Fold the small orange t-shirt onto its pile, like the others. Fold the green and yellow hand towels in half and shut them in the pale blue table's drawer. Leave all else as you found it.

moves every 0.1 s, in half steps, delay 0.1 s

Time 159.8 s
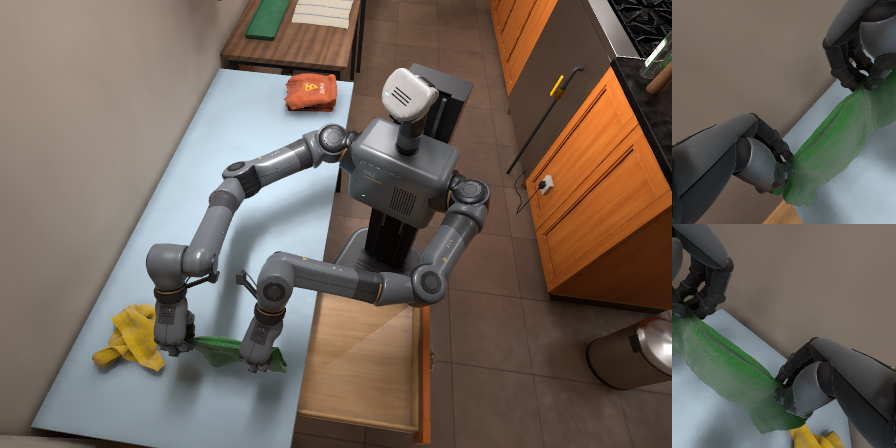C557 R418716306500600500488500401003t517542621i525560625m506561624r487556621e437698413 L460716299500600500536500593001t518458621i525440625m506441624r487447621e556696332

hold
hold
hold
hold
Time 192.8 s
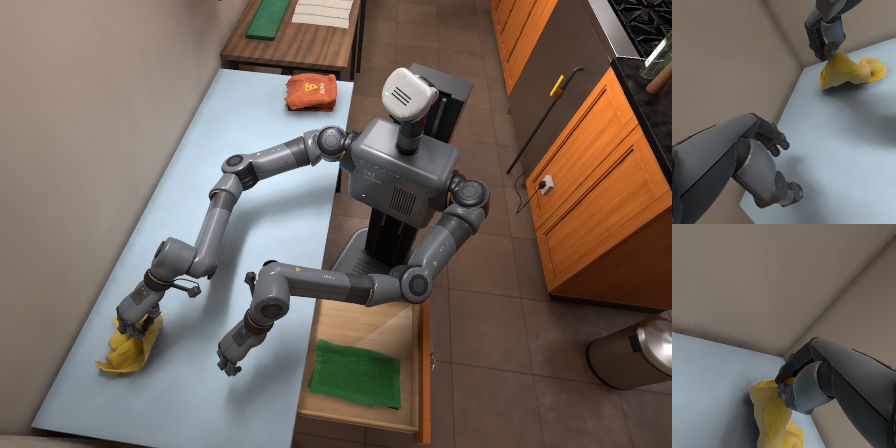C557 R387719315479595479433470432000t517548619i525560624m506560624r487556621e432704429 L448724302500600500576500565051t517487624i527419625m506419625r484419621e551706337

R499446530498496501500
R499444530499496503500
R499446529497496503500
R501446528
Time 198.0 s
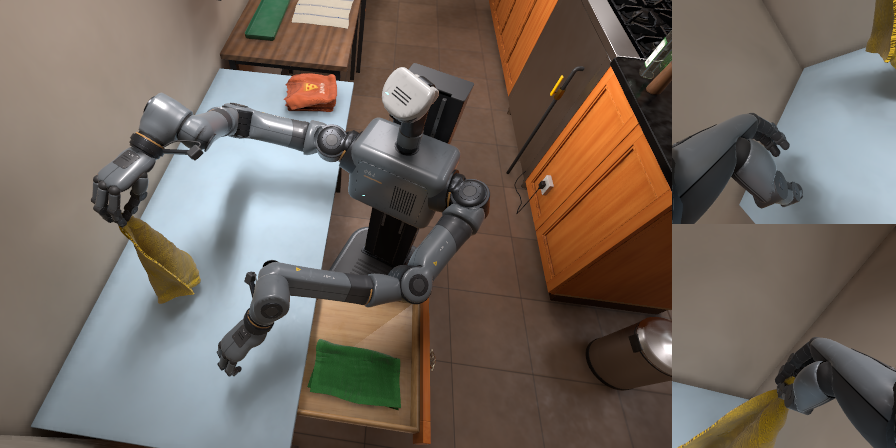C557 R397651349474587457454450427000t518548619i525560624m506560624r487555621e430682456 L448724302500600500576500565051t517487624i527419625m506419625r484419621e551706337

hold
hold
hold
hold
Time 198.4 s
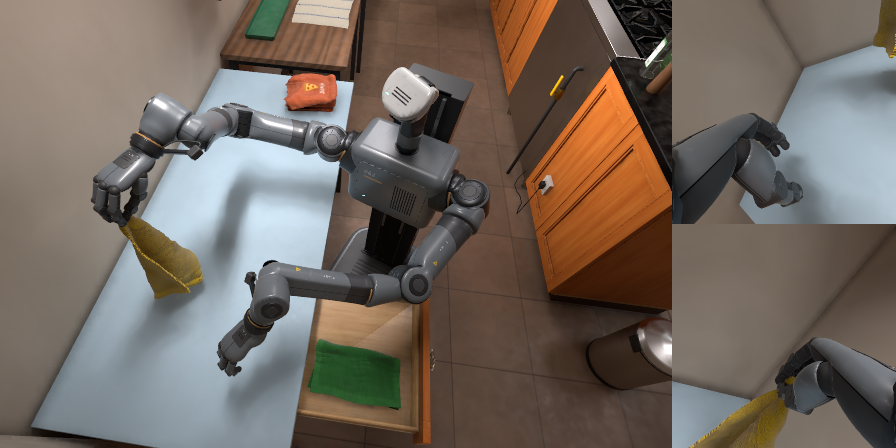C557 R397651349474587457454450427000t518548619i525560624m506560624r487555621e430682456 L448724302500600500576500565051t517487624i527419625m506419625r484419621e551706337

hold
hold
hold
hold
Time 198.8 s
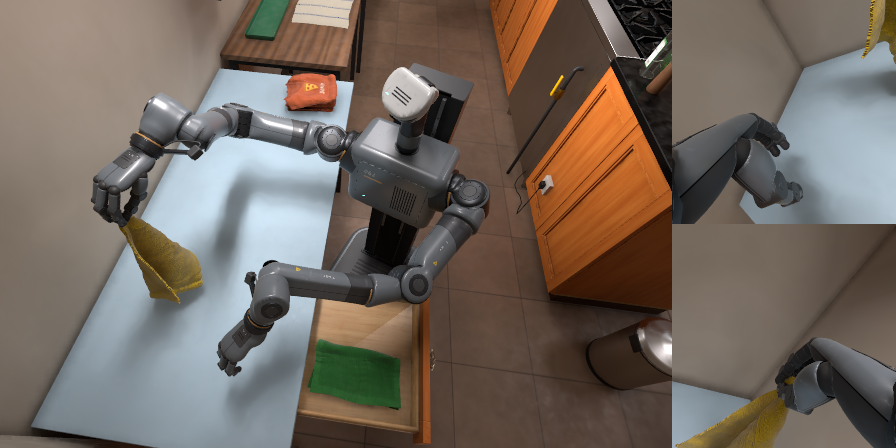C557 R397651349474587457454450427000t518548619i525560624m506560624r487555621e430682456 L448724302500600500576500565051t517487624i527419625m506419625r484419621e551706337

hold
hold
hold
hold
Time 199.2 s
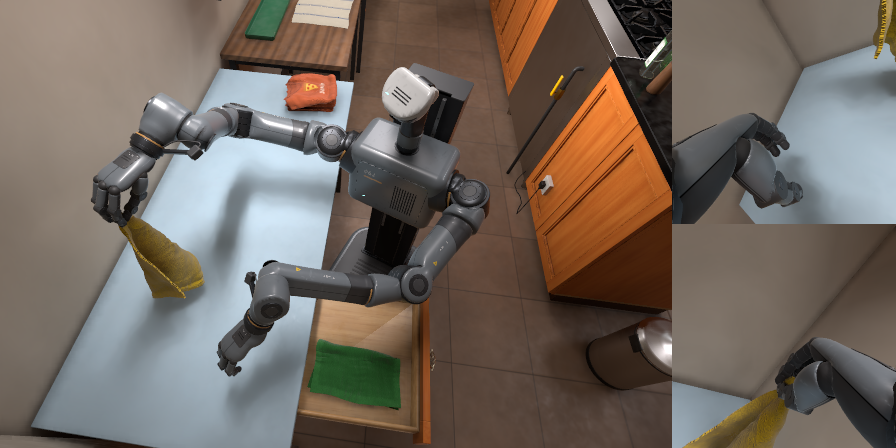C557 R397651349474587457454450427000t518548619i525560624m506560624r487555621e430682456 L448724302500600500576500565051t517487624i527419625m506419625r484419621e551706337

hold
hold
hold
hold
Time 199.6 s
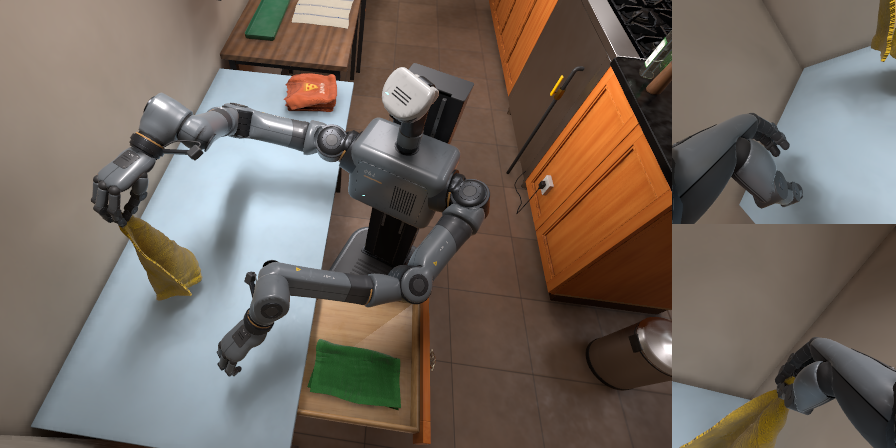C557 R397651349474587457454450427000t518548619i525560624m506560624r487555621e430682456 L448724302500600500576500565051t517487624i527419625m506419625r484419621e551706337

hold
hold
hold
hold
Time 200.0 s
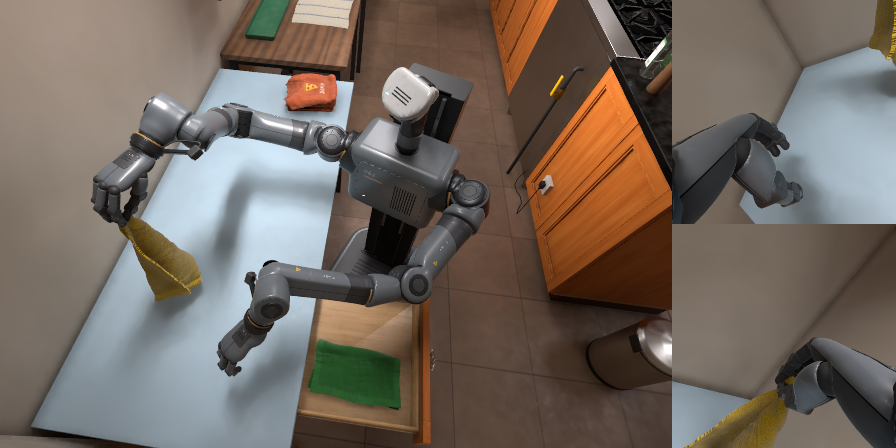C557 R397651349474587457454450427000t518548619i525560624m506560624r487555621e430682456 L448724302500600500576500565051t517487624i527419625m506419625r484419621e551706337

hold
hold
hold
hold
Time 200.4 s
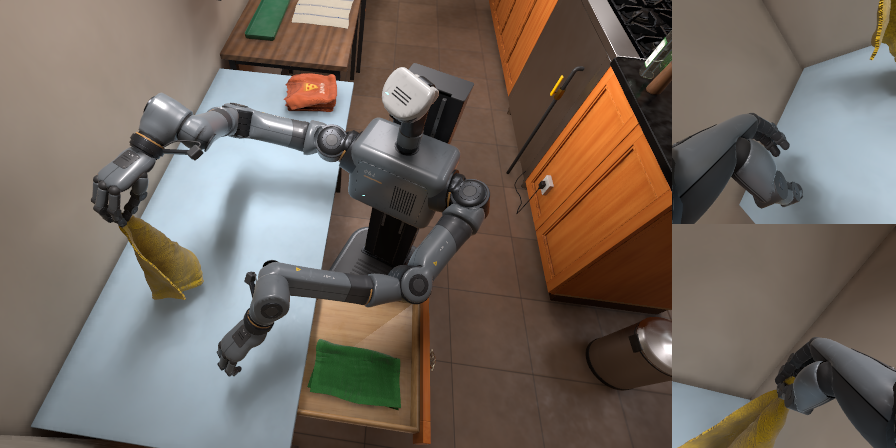C557 R397651349474587457454450427000t518548619i525560624m506560624r487555621e430682456 L448724302500600500576500565051t517487624i527419625m506419625r484419621e551706337

hold
hold
hold
hold
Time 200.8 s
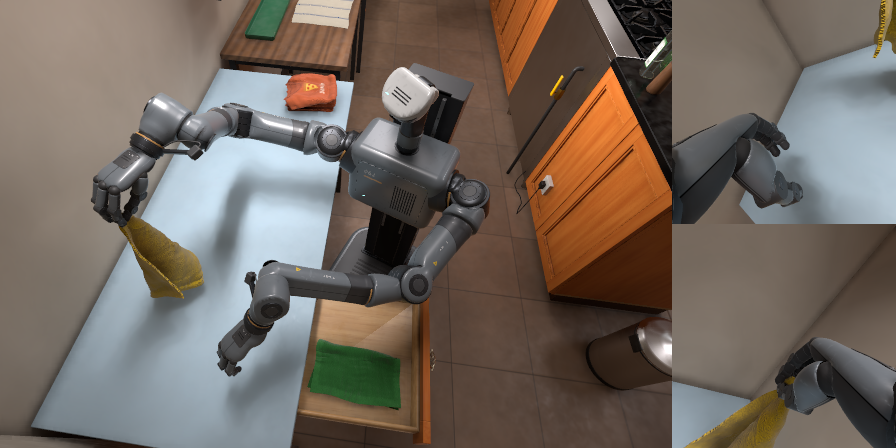C557 R397651349474587457454450427000t518548619i525560624m506560624r487555621e430682456 L448724302500600500576500565051t517487624i527419625m506419625r484419621e551706337

hold
hold
hold
hold
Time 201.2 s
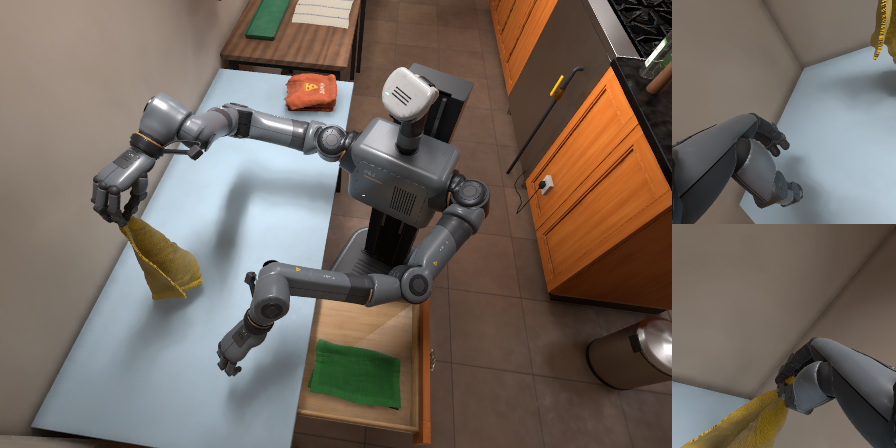C557 R397651349474587457454450427000t518548619i525560624m506560624r487555621e430682456 L448724302500600500576500565051t517487624i527419625m506419625r484419621e551706337

hold
hold
hold
hold
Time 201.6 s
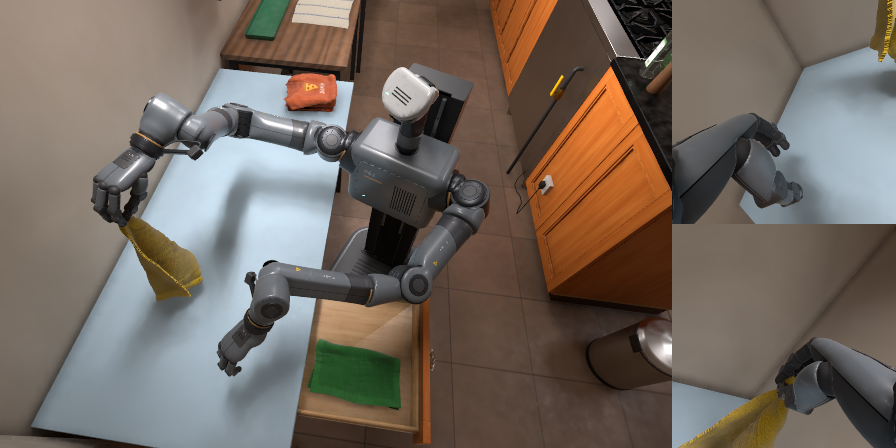C557 R397651349474587457454450427000t518548619i525560624m506560624r487555621e430682456 L448724302500600500576500565051t517487624i527419625m506419625r484419621e551706337

hold
hold
hold
hold
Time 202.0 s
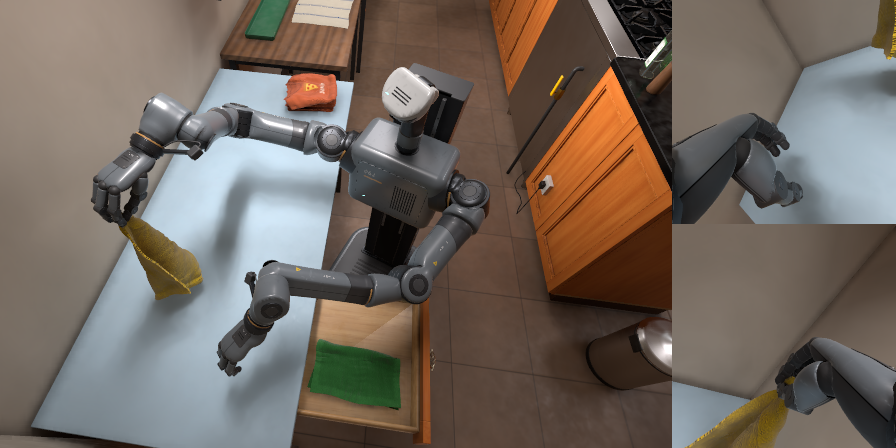C557 R397651349474587457454450427000t518548619i525560624m506560624r487555621e430682456 L448724302500600500576500565051t517487624i527419625m506419625r484419621e551706337

hold
hold
hold
hold
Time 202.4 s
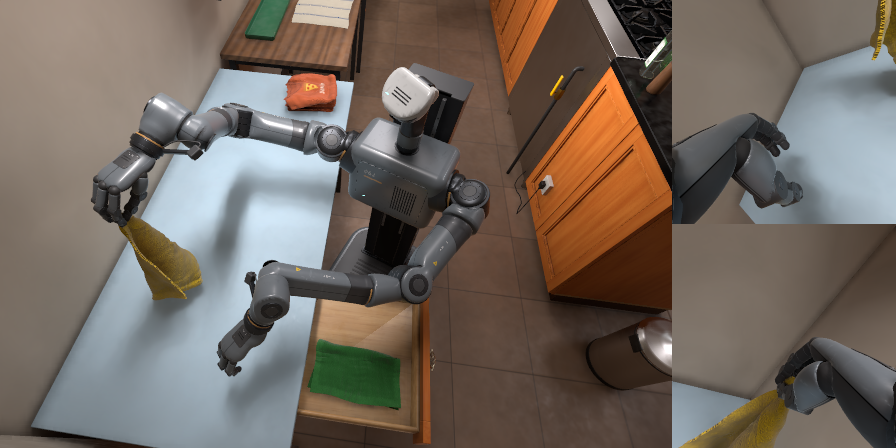C557 R397651349474587457454450427000t518548619i525560624m506560624r487555621e430682456 L448724302500600500576500565051t517487624i527419625m506419625r484419621e551706337

hold
hold
hold
hold
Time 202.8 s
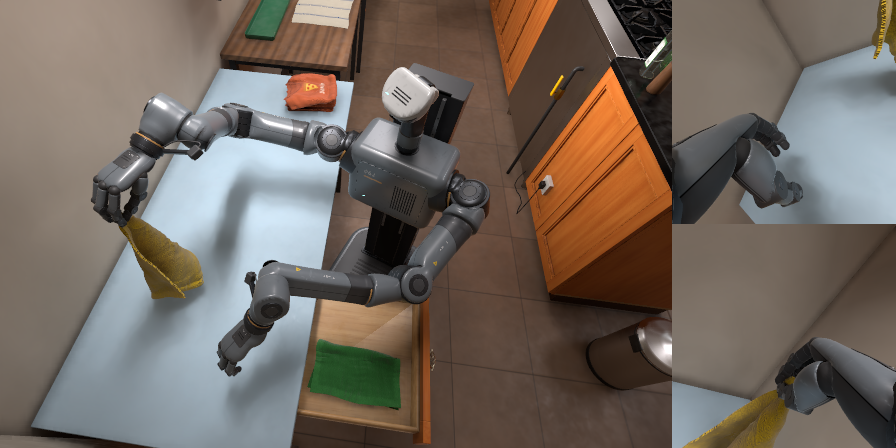C557 R397651349474587457454450427000t518548619i525560624m506560624r487555621e430682456 L448724302500600500576500565051t517487624i527419625m506419625r484419621e551706337

hold
R504498500 L497494508505494507500t500502500i500499500m500499500r500499500
R508498499 L493488516508488514500i500498500m500498500r500498500e510504492
R508498499 L493486520509486516500t500502500i500498500r500498500e516500487
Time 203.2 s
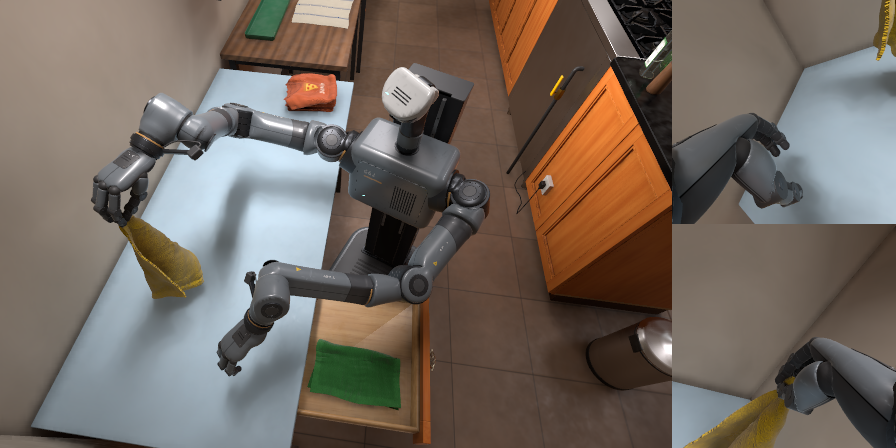C557 R397651349474587457454450427000t518548619i525560624m506560624r487555621e430682456 L447723303496600502574501568053t517488624i527419625m506418625r484419621e552706336

R508500499 L494486517510488515500t500502500i500498500m500498500r500498500e516496487
R509500501 L494486517510488515500t500502500i500498500r500498500e514504492
R509500501 L493488520509486516500t500503500i500498500m500498500r500498500e509512496
R508500499 L493488520509486516500i500498500r500498500
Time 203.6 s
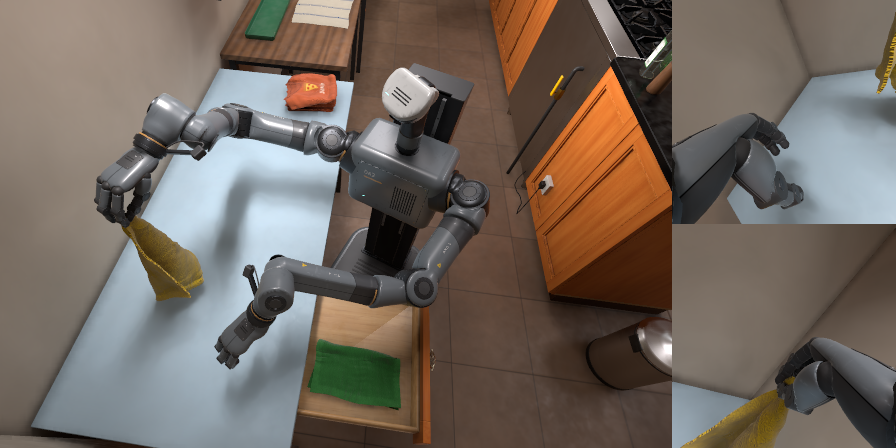C557 R399651349474587457454450427000t518548619i525560624m506560624r487555621e431682456 L446720307484598508566505575057t517490624i527417625m506416625r484416621e554707334

R508500499 L492488518511488517500t500503500i500498500m500497500r500498500
R508500499 L492486518511488517500i500498500r500498500
R508498499 L493488520509486516500t500502500i500498500m500497500r500498500
R509498501 L493488520509486516500i500498500r500498500e507508497
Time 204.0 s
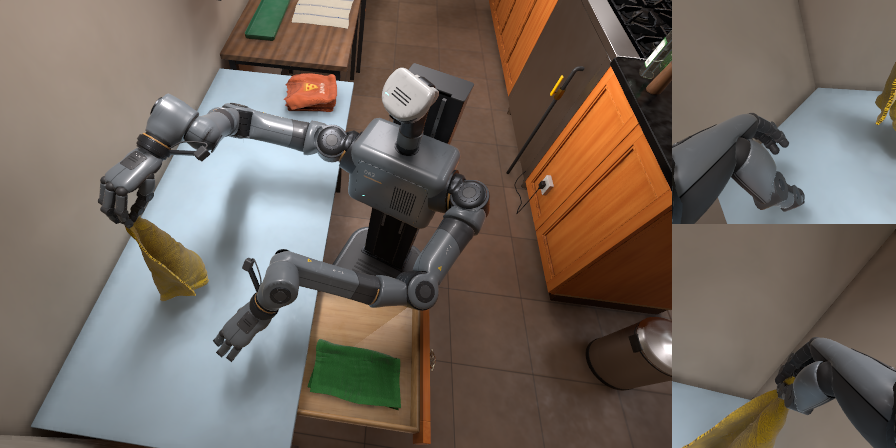C557 R400651349474587458454450427000t518548619i525560624m506560624r487555621e431682456 L443717312470595513557507582062t517493624i527414625m506414625r484414621e555711335

R509500501 L493488520509488516500t500502500i500498500r500498500e513498490
R508500499 L494488517509488516500i500498500r500498500
R508498499 L495488519510486515500t500503500i500498500m500498500r500498500
R508498499 L493488520510486515500
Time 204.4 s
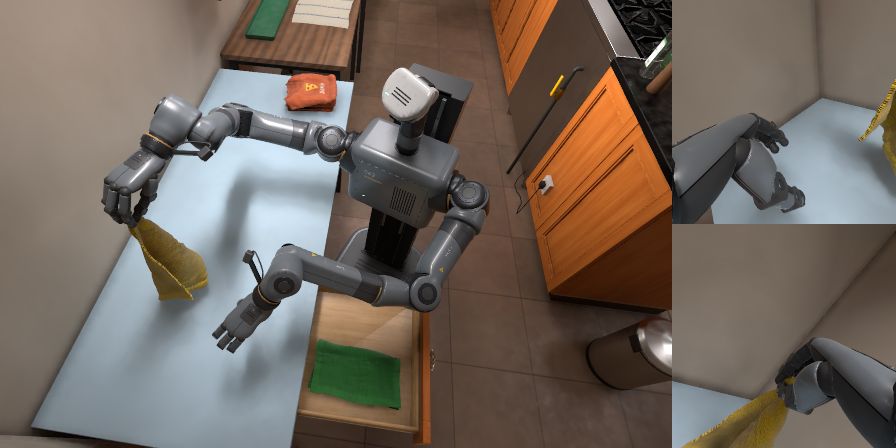C557 R402651349474587457454450427000t518548619i525560624m506560624r487555621e431682456 L441714316458589516548507587066t517494624i527412625m506412625r484412621e557712334

R506500500 L491488521509488516500t500502500i500498500m500497500r500498500
R508500499 L491488521509488516500
R508498499 L493488520510488515500t500502500i500498500m500498500r500498500e503506501
R508498499 L493488520509486516500i500498500r500498500e504502498
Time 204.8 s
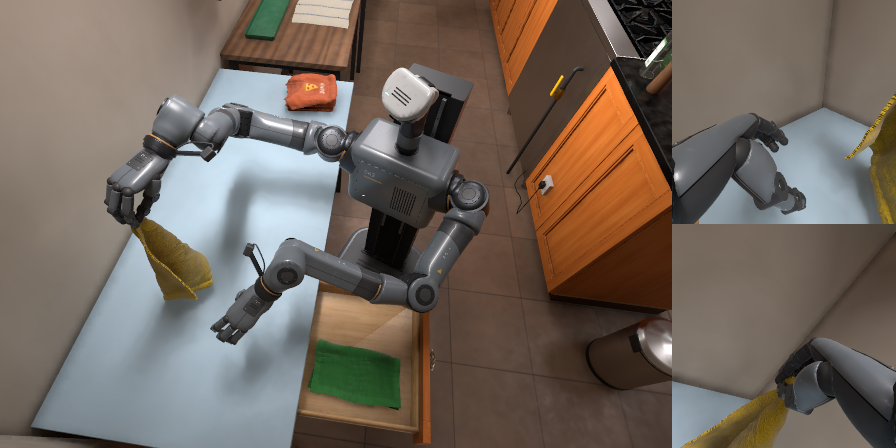C557 R404651349474587457454450427000t518548619i525560624m506560624r487555621e431681456 L439711321446582517538506592070t517497624i528410625m506409625r484410621e557715335

R509500501 L494488517509486516500t500503500i500498500m500498500r500497500e504502498
R509500501 L493490520510488515500i500498500r500498500e503506501
R506498500 L493488520509488516500t500502500i500498500m500498500r500498500e502502499
R508498499 L491490521509486516500e499504503
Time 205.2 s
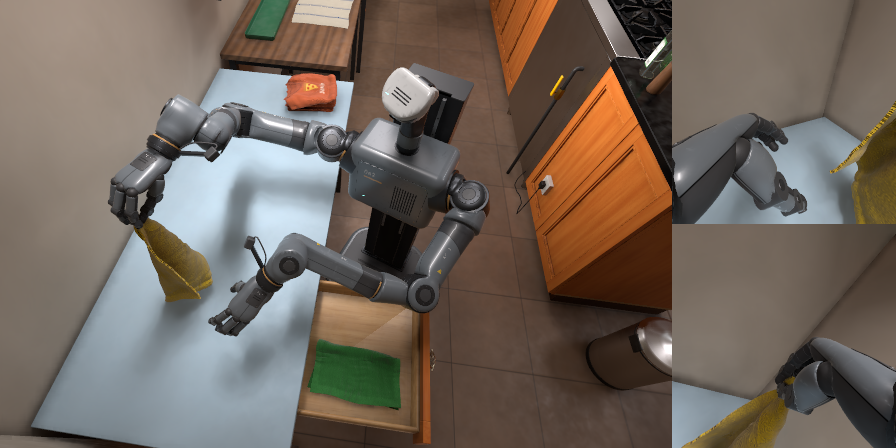C557 R405651348474587457454450427000t518548619i525560624m506560624r487555621e431681456 L437708325435574517528503596076t516500624i528408625m506407625r483407621e557716335

R508500499 L492490518509488516500e498500501
L496494512506494510500e501498497
Re502494506
hold
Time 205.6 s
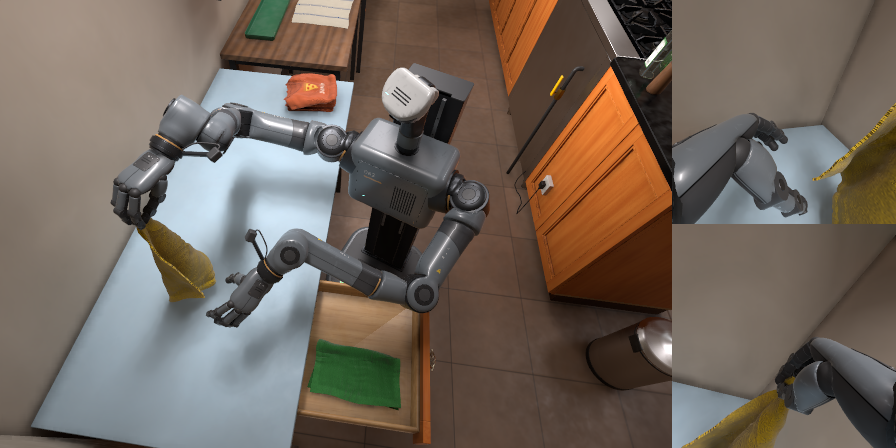C557 R406651348474587457454450427000t518548619i525560624m506560624r487555621e431681456 L436707328427567516521500598077t516500624i528407625m506406625r483406621e558716335

L500498500
hold
hold
hold
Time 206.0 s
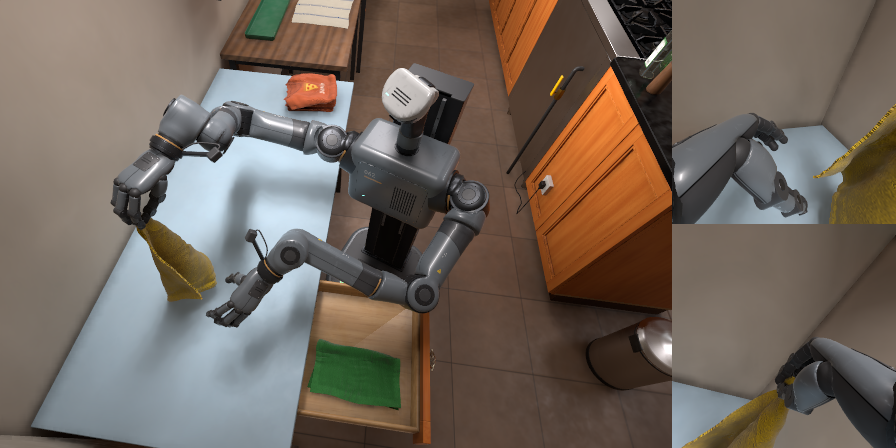C557 R406651348474587457454450427000t518548619i525560624m506560624r487555621e431681457 L436706328427567516521500598077t516500624i528407625m506406625r483406621e557716335

L501498502
hold
hold
hold
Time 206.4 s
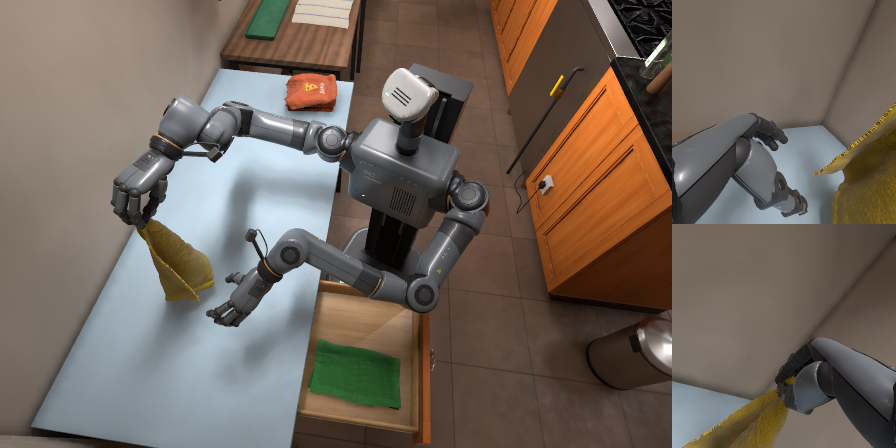C557 R406651348474587457454450427000t518548619i525560624m506560624r487555621e431681457 L436706328427567516521500598077t516500624i528407625m506406625r483406621e557716335

hold
hold
hold
hold
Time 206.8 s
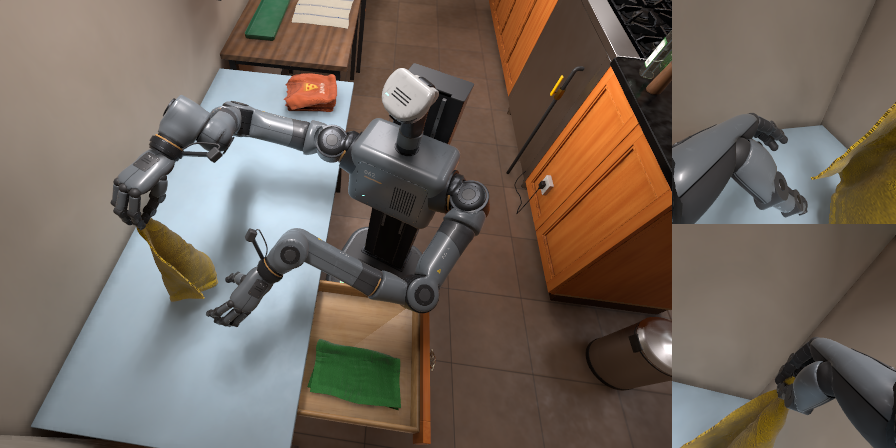C557 R406651348474587457454450427000t518548619i525560624m506560624r487555621e431681457 L436706328427567516521500598077t516500624i528407625m506406625r483406621e557716335

hold
hold
hold
hold
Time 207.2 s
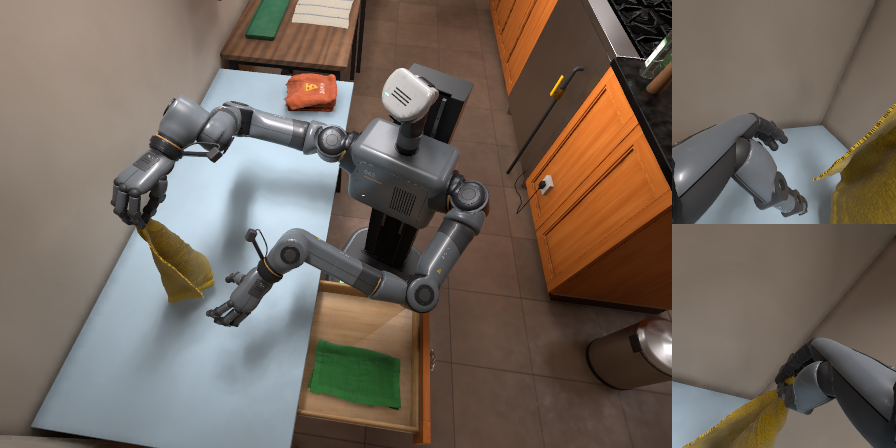C557 R406651348474587457454450427000t518548619i525560624m506560624r487555621e431681457 L436706328427567516521500598077t516500624i528407625m506406625r483406621e557716335

hold
L490502502500498500500t501501500r500501500
L480506504t501496500i500502500m500501499r500503500e488484503
L477508507t500500499i500501500m500502500r500501500e489478500
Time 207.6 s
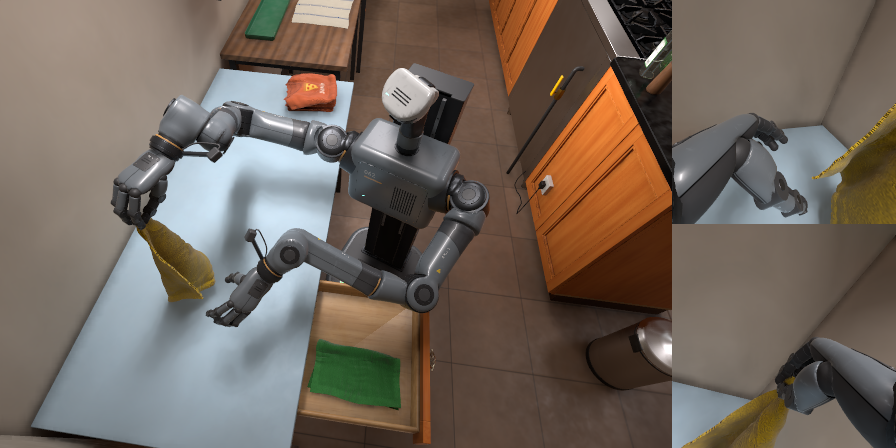C557 R407651348474587457454450427000t518548619i525560624m506560624r487555621e431681457 L434707329427567515521500598078t517501624i528407625m506406625r483407621e556714336

L478508505t500497500i500504500m500504500r500504500e490482502
L477506507501498502500i500501500m500501500e489484505
L478506505t500492501i500504500m500503500r500504500e487484505
L476506505t500499500i500501500r500501500e486488508
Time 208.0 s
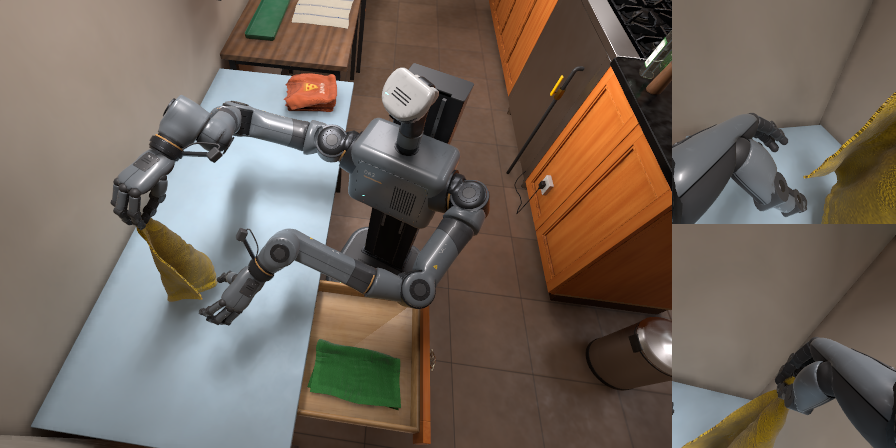C557 R407651348474587457454450427000t518548619i525560624m506560624r487555621e431680457 L429708330426566515520500598072t517497624i528410625m506409625r484411621e553710336

L477508507501500502500t500497500i500504500m500505500r500503500
L477506507499498503500i500503500
L476506505t500498500i500504500m500504500r500504500
L478508505t500497500i500503500
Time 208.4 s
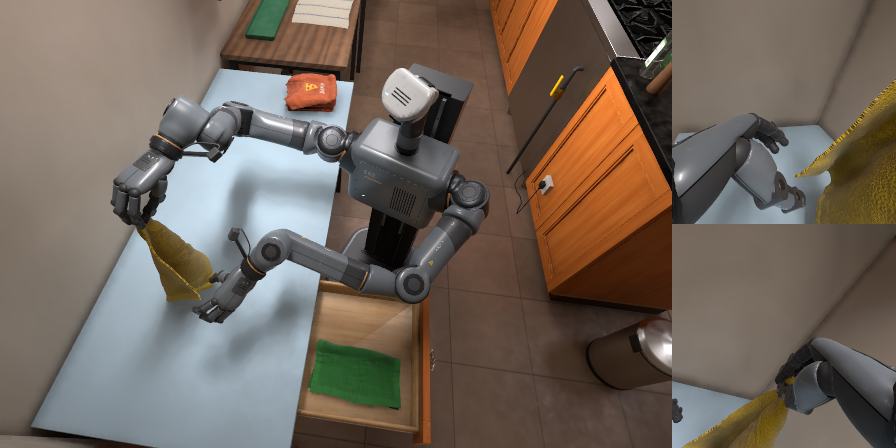C557 R406651348474587457454450427000t518548619i525560624m506560624r487555621e431681457 L423710331426565514519500598064t517494624i527413625m506414625r484414621e549709339

L479508506501498502500i500504500m500503500r500503500
L477506507
L477506507t500497500i500503500m500503500r500503500
L478506505
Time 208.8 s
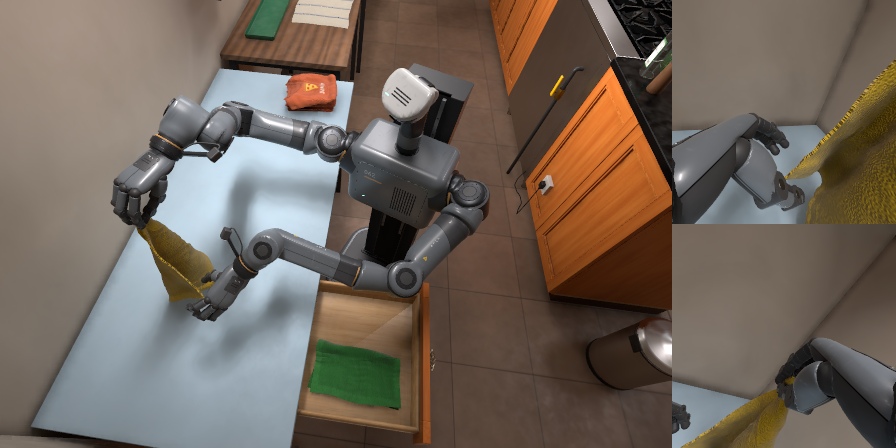C557 R406651348474587457454450427000t518548619i525560624m506560624r487555621e431681457 L418712333425565514518500598057t517491624i527418625m506417625r484417621e545708343

L479506506501498502500t500497500
L488504503t500499500i500501500
L496500502t500494499i500505499m500503499
Lt500501500i500501500m500501500
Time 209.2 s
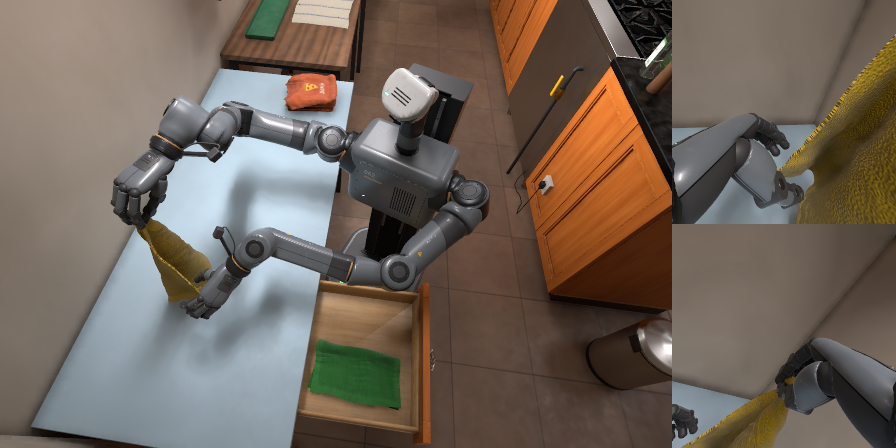C557 R406651348474587457454450427000t518548619i525560624m506560624r487555621e431681457 L415713333425564513517500599054t517489624i527419625m506419625r484418621e543708345

Lt500496500i500502500m500501500
Lt500501500i500498500m500499500
Li500498500m500499500
hold
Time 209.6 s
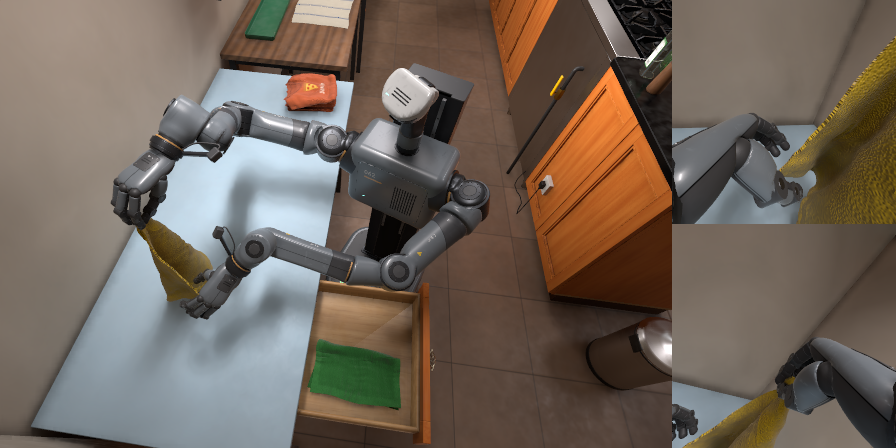C557 R406651348474587457454450427000t518548619i525560624m506560624r487555621e431681457 L415713333425564513517500599050t517486624i527421625m506420624r484418621e543708345

Li500499500
hold
Lt500499500i500501500m500501500r500501500
Lt500493500i499507500m500507500r501507500
Lt500488500i499512500m500512500r501512500
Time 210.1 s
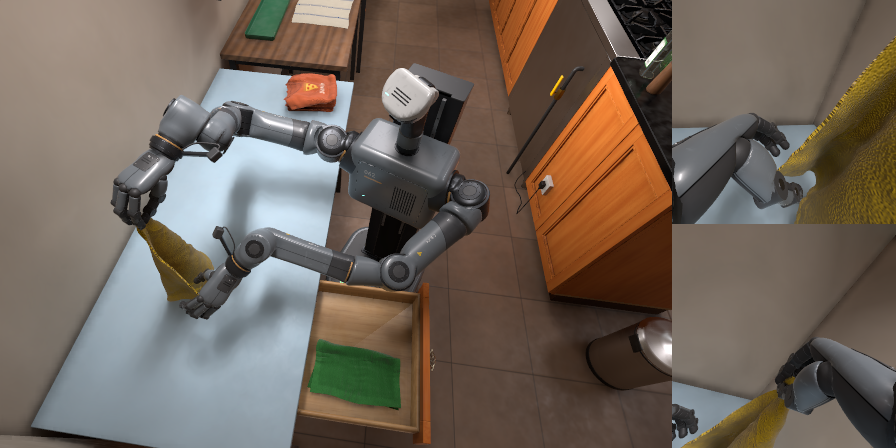C557 R406651348474587457454450427000t518548619i525560624m506560624r487555621e431681457 L415713333425564513517500599049t517486624i526421625m506421625r484420621e543708345

Lt500492500i499508500m500508500r501508500
Lt500492499m500502500r501506500
Lt500499500i500502500m500502500
Li500501500m500501500r500503500
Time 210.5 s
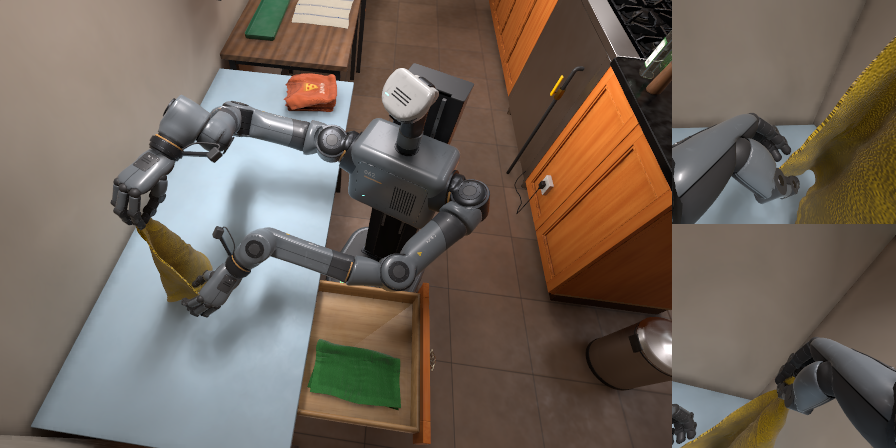C557 R406651348474587457454450427000t518548619i525560624m506560624r487555621e431681457 L415713333425564513517500599031t517476623i526429625m506428625r485430621e543708345

Lt500492498i500506499m500504499
Lt500498500i500502500m500502500
Lt500494499i500504500m500502500
Lt500503501i500499500m500500501r500501500
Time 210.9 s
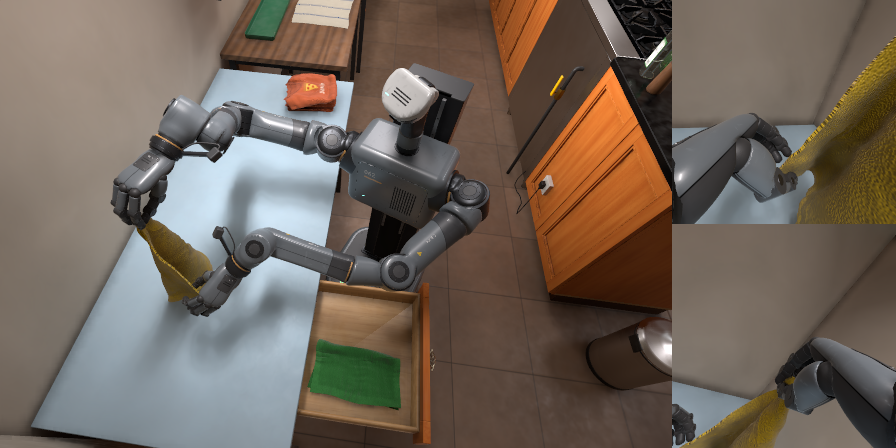C557 R406651348474587457454450427000t518548619i525560624m506560624r487555621e431681457 L415713333425564513517500599023t517472623i525434624m506432625r486432621e543708345

Lt500498501i500504500m500505500r501506500
Lt500498501i500504500
Lt500496500m500506500r501506500
Lt500495500i500504500m500505500r501506500
Lt500495500i500504500m500505500r501506500
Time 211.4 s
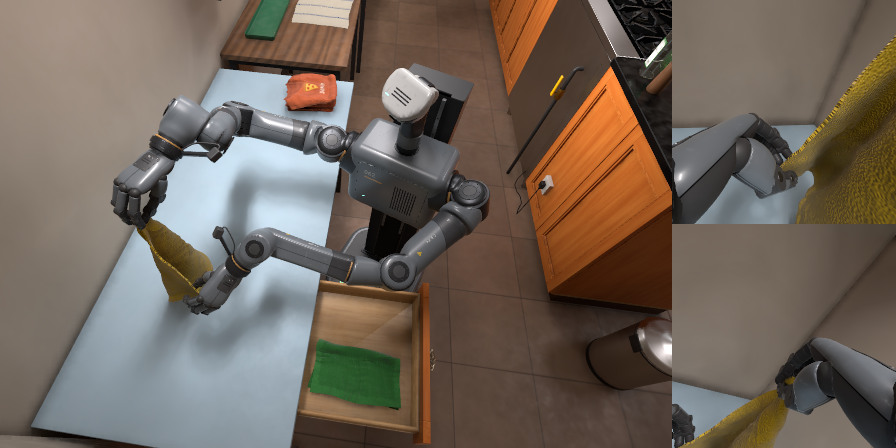C557 R406651348474587457454450427000t518548619i525560624m506560624r487555621e431681457 L415713333425564513517500599015t517469624i525438625m506438625r486439621e543708345

Lt500496500i500504500m500505500r501506500
Lt500495500i500505500m500505500r501506499
Lt500495500i500505500m500505500r501506499
Lt500495500i500505500m500505500r501506500
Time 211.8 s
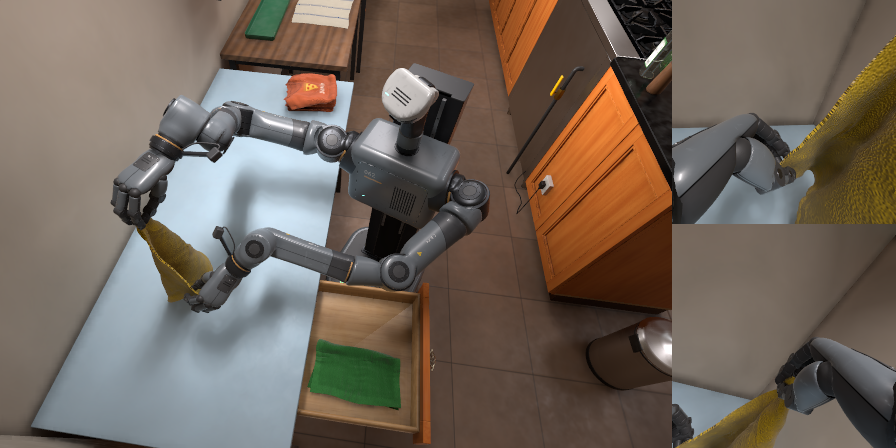C557 R406651348474587457454450427000t518548619i525560624m506560624r487555621e431681457 L415713333425564513517500599003t517463624i524443625m506444625r487447621e543708345

Lt500495500i500505500m500505500
Lt500494500i499506500m500506500r500504500
Lt500493499i499507499m500506499
Li500505498m500503498
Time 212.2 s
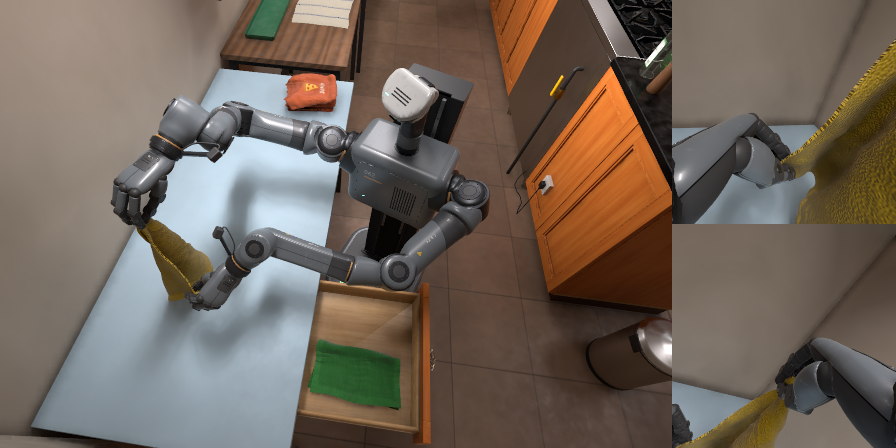C557 R406651348474587457454450427000t518548619i525560624m506560624r487555621e431681457 L415713333425564513517500599000t516463625i524446626m506448626r487452621e543708345

Lt502481494i499512496m500507497
Lt503471488i499517493m500509495
Lt504466485i498520491m500511494
hold
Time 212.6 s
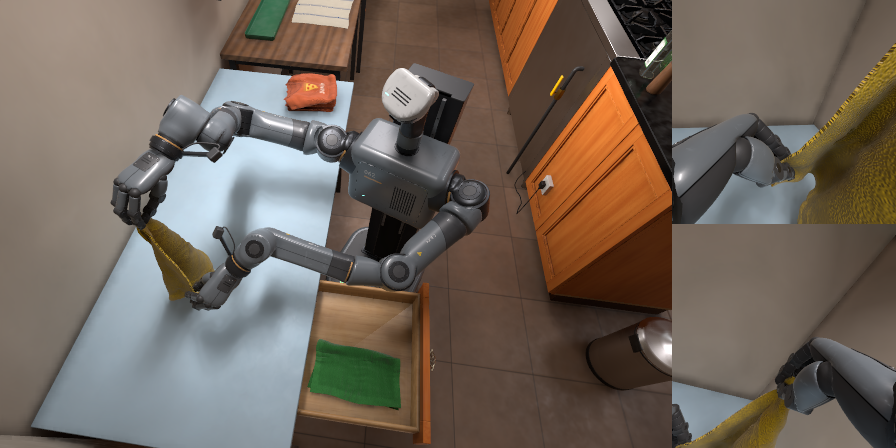C557 R406651348474587457454450427000t518548619i525560624m506560624r487555621e431681457 L415713333425564513517500599000t515462625i524447626m506448626r487453621e543708345

hold
hold
hold
R498502494 L512494493499502498500
R495508489502498499500 L523488488498502496500
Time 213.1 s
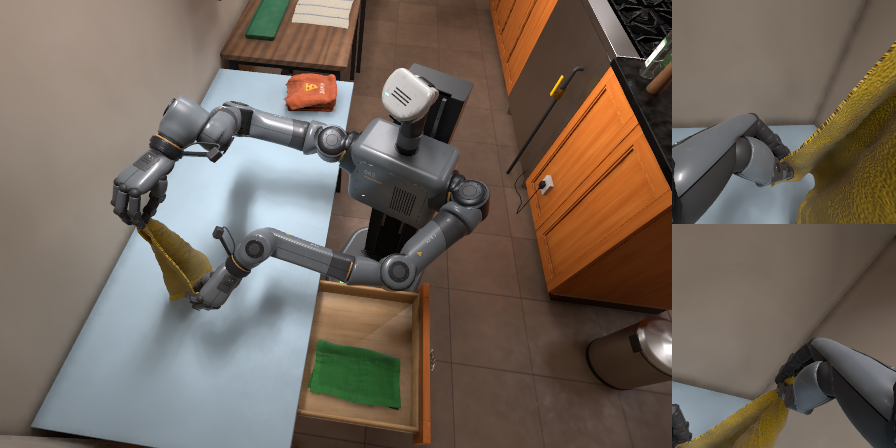C557 R406652348474587457454450427000t518548619i525560624m506560624r487555621e431681456 L416712333425565514518500598000t515461625i524447626m506448626r487453621e543708345

R496510484504496498500 L527484487498502496500e519492477
R493510483504496498500 L525484488498502496500
R492510486502496499500 L527484487500502494500
R493508488502496499500 L527486487500502494500
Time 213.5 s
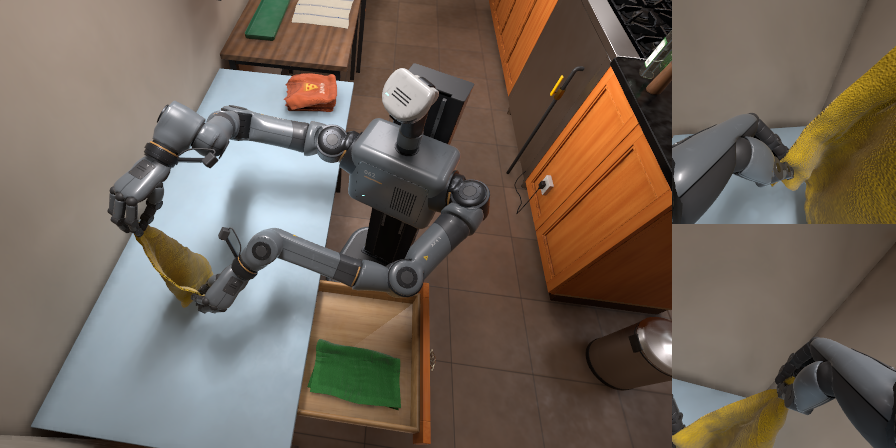C557 R404654344476588459456453424000t518548619i525560624m506560624r487555621e430682453 L422709329428568514519500598000t515461625i524447626m506448626r487453621e547707340

R495508487502496499500 L525484488498502494500
R494508485504496498500 L525484488498502494500
R492510486 L527484487500502496500
R494510485502498499500 L527486487500502496500
